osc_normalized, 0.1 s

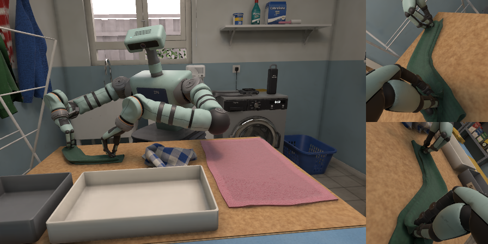R 552 -115 845, 0 0 -100, 38 93 0, 0, tips 12 30 106, 19 40 105, 4 37 105. L 534 110 845, 0 0 -100, -55 84 0, 0, tips 16 -40 105, 18 -52 105, 4 -36 104. Base. Camera 1062 724 1161, -83 -50 -25, -51 86 -2

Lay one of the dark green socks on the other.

[0.011, 0.037, 0.041, -0.030, 0.009, 0.028, 1.00, 0.000, 0.000, 0.000, 0.000, 0.000, 0.000, 0.000, 0.000, 0.000, 0.000, 0.000, 0.000, 0.000, 0.000, 0.000, 1.00, 0.000, 0.000, 0.000, 0.000, 0.000, 0.000, 0.000, 0.000, 0.000, 0.000, 0.000, 0.000]
